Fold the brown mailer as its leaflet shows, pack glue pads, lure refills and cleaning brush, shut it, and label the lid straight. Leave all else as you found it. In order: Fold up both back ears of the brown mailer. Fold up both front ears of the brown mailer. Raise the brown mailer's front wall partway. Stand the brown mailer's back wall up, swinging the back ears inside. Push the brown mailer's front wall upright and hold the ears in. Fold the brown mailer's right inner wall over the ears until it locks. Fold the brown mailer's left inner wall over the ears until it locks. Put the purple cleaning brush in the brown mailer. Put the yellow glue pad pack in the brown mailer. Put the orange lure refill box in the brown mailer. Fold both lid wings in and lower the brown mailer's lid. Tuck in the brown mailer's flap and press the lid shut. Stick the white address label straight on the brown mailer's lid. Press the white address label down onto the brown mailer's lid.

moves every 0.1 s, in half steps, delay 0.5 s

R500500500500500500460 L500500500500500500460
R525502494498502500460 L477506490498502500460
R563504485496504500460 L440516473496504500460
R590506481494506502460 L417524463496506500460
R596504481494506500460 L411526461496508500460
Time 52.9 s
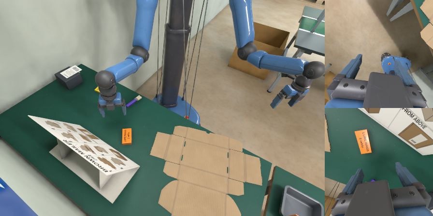C551 R449681383500600500401500484094e477640455 L666668395500600500401500484094e624630460

R596502481496506500460 L411524461496508500460
R596498483496506500460 L411524461494508500460
R595498485496506498462 L411524461494508500460
R596498483498506498500 L413524463496508502472
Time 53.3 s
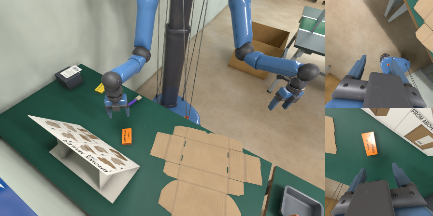C551 R461682380499600497401499487061e481641457 L655671390500600498401500487057e619632460

R596498483498506498500 L413524461496506502500
R594500483496506498500 L413524461494506500500
R594500481496506498500 L436518471496506500500
R594500481496506498500 L471506488
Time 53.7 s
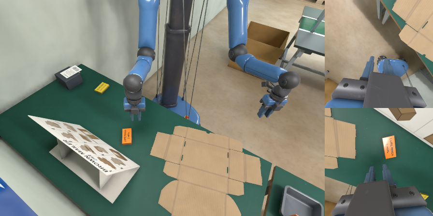C551 R479682377499600495400499491017e486642458 L637676382501600495400500493021e612633459

R569498487
R532498497
L502500502
hold
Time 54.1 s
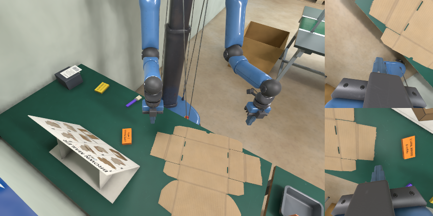C551 R500682373500600493400499496000e492641456 L619681374501600492400501498000e605633457

hold
R498500500
hold
B503501498
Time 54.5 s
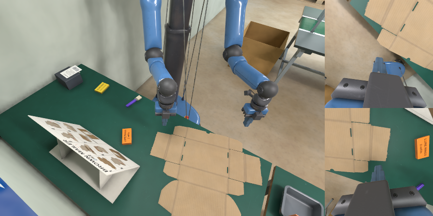C551 R512682371500600491400500498000e496640453 L617682373500600492400500498000e604633456

B507504496
B511507493
B515509490
B519510487
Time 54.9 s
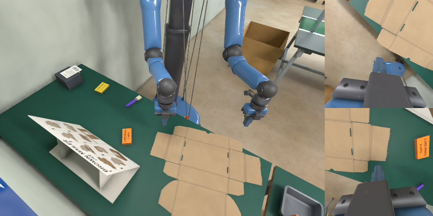C551 R512682371500600491400500498000e496640453 L617682373500600492400500498000e604633456

B523512485
B526514483
B529516481
B530517479
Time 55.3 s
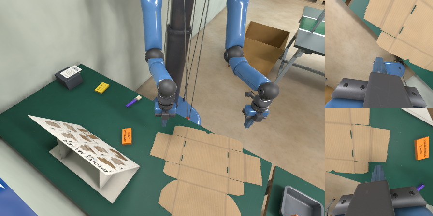C551 R512681369500600491400500500000e497640451 L617681369500600491400500500000e605633453

B532517478
B534518478
B535518477
B534518477
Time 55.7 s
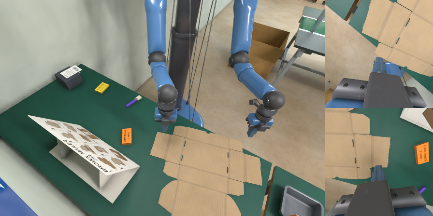C551 R512682361500600491400500504000e501640444 L617681356500600492400500505000e609633441

B533518478
B532518479
B531517479
B528515481
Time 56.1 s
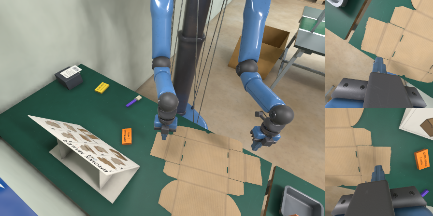C551 R512682350499600491401500511000e506640434 L616681338499600492401500512000e613633424

B526514483
B523512485
B519511487
B515509489
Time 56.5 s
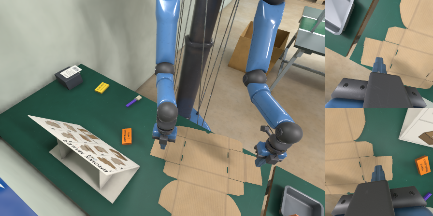C551 R511682337499600492402500519000e512640420 L614682317498600492402500519000e618633401

B511506492
B507503495
hold
hold
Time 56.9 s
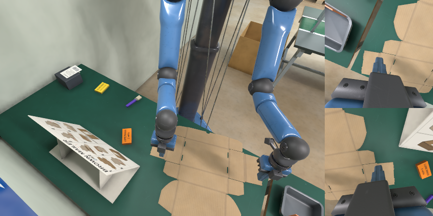C551 R509682330498600492403500523000e514640414 L611682305498600492403500523000e619633391

hold
hold
hold
hold
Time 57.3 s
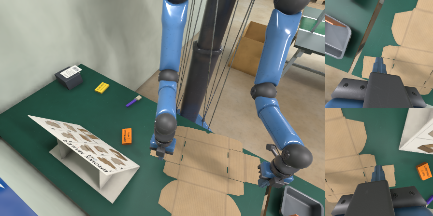C551 R508682327498600492403500525000e515640410 L610682300498600492403500525000e619633384

hold
hold
hold
R504532506502500498500 L502532504502500498500
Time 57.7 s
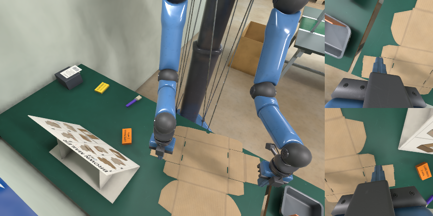C551 R508682327498600492403500525000e515640410 L610681301498600492403500525000e619633384

R505564510506500498500 L503564508506500498500
R505576510508500499500 L501578508508502499500
R506576506506502498500 L502576504508502499500
R504576504506502498500 L502574502506500498500
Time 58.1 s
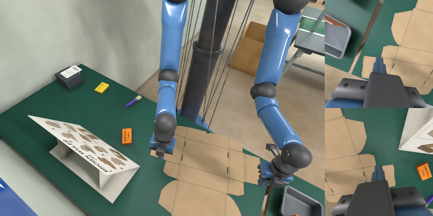C551 R508682327498600492403500525000e515640410 L610682300498600492403500525000e619633384

R502570504506500498500 L502568502506500498500
R502540502504500498500 L500542504
R500512502 L500512502
hold
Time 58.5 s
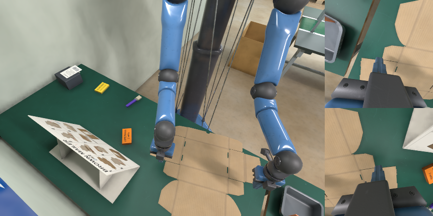C551 R509695329499600496403500525000e515640411 L610695302499600497403500526000e619633384

hold
hold
hold
R504516498 L498514500
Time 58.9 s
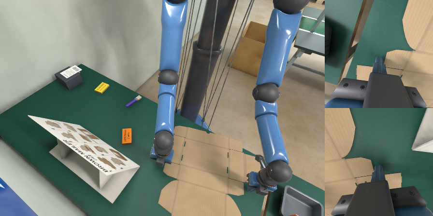C551 R510707329500600500403500526000e515639409 L610707302500600501404500526000e619630379

R508528499 L494528502
R512520499 L488520503
R514504495 L486506505
R516500495 L490500503
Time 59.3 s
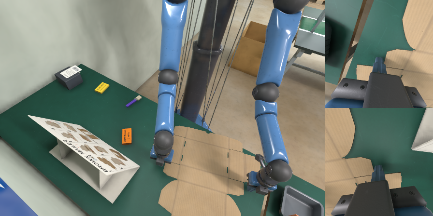C551 R510707330500600500403500526000e515639409 L611707302500600500404500526000e619630380

R514498497
R512490497
R510478497
R512468497 L494500504
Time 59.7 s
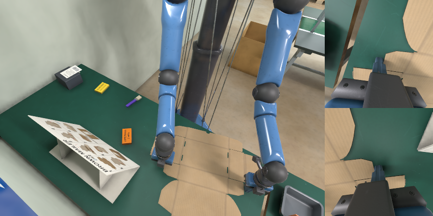C551 R511711329500600500403500526000e515639408 L609711303500600500404500526000e618629379

R516464497
R522462496
R529462492
R535466491
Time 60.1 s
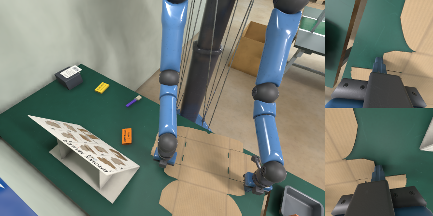C551 R513709329499600501403499526000e516639407 L609711303501600500403501526000e618629379

R539472489
R547490488
R553508486
R557518484
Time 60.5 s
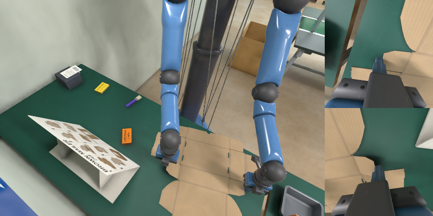C551 R516700328499600501404499526000e517639407 L609711303501600500403501526000e618629379

R557520484
R551530486
R541538487
R531538492
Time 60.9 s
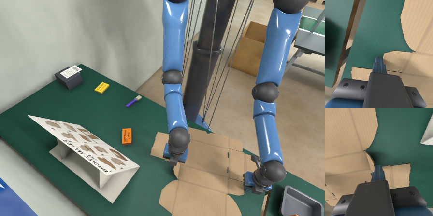C551 R524697326500600500403499526000e519638406 L608711303501600500404501526000e618629379

R520532496
R510528497
R504524498 L498500500
R502514500 L494500502
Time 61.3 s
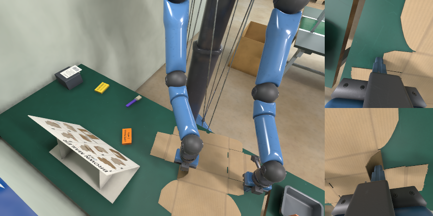C551 R536702323500600500403500526000e523636402 L608711303500600500404500526000e618630379

L488500503
R502514500 L486492503
R502514500 L488482503
L486474503
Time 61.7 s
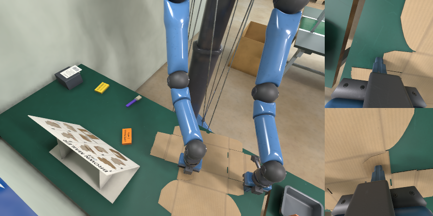C551 R540709322500600500403500526000e526634398 L608711303500600500404500526000e618630379

L482468503
L475464506
L469464508
L463470507
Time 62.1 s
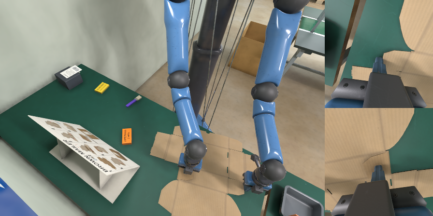C551 R540709322499600500403499526000e526633398 L608709303501600500403501526000e617630380

L459478509
L451494512
L445512514
L443520512
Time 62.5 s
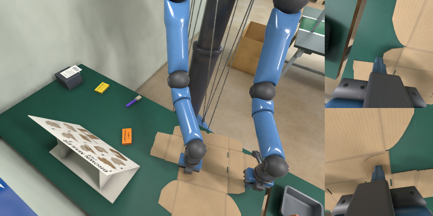C551 R540709322500600500403500526000e526633398 L605701304501600500403501526000e617631382

L445524512
L449532510
L457540511
L469540508
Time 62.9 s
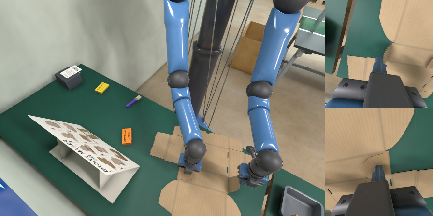C551 R540709322500600500403500526000e526634398 L594697307500600500404500526000e613632384

L480536504
L490530501
L496526498
L500516498
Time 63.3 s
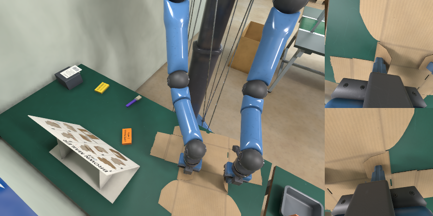C551 R540709322500600500403500526000e526634398 L584702310500600500404500526000e609632384

hold
hold
R500510500 L502510496
R490484503 L513484493
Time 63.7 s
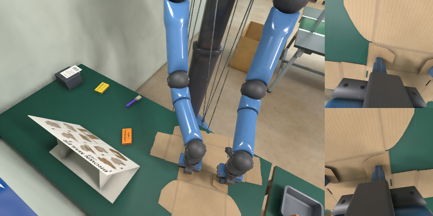C551 R540709322500600500403500526000e526633398 L580709311500600500404500526000e607630383

R473456508 L529456488
R449442512 L551442484
R434446525 L567446489
R436464549 L577464510
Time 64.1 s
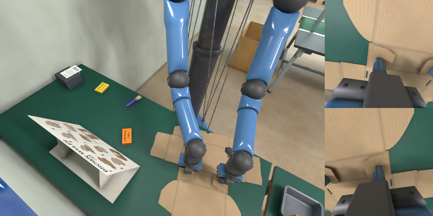C551 R540709322500600500403500526000e526633398 L580709311500600500404500526000e607630383

R448484570 L578484532
R463498583 L574498552
R475502586 L567500563
R485504589 L559504571
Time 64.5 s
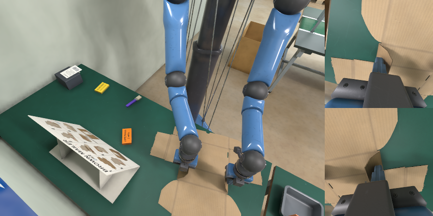C551 R530699324500600500403500526000e521637404 L591699308500600500404500526000e612633385

R493508592 L552508574
R497512592 L546512576
R501514590 L544514578
R507520589 L540520579
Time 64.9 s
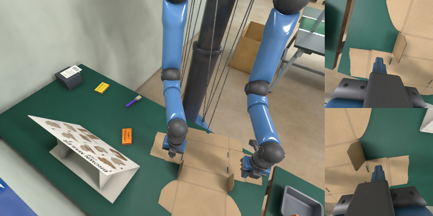C551 R521697341500600500403501526000e518643421 L607697318500600500404500526000e619639397

R511526585 L536526581
R514534581 L530534579
R514538573 L525538570
R511524545 L515524543
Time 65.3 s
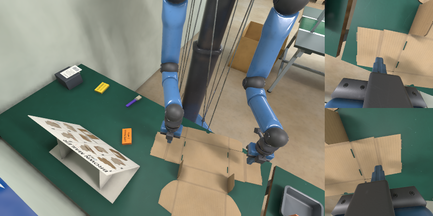C551 R520699361500600500403500526000e517646441 L617699335500600500404500526000e623645414

R503508514
L500502498
hold
hold
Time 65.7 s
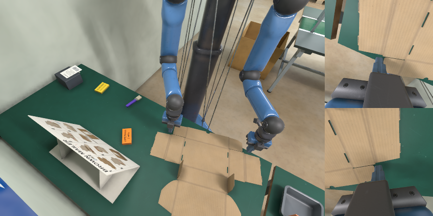C551 R523705377500600500403500526000e517646455 L623705350500600500404500526000e624646428

hold
R502514500 L496514504
R506526498 L492526503
R510520497 L488520503
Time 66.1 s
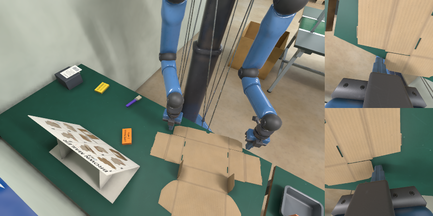C551 R523707381500600500403500526000e516645460 L624707354500600500404500526000e624646433

R514508495 L486508503
R516500495 L490502503
R516498495
R512490495
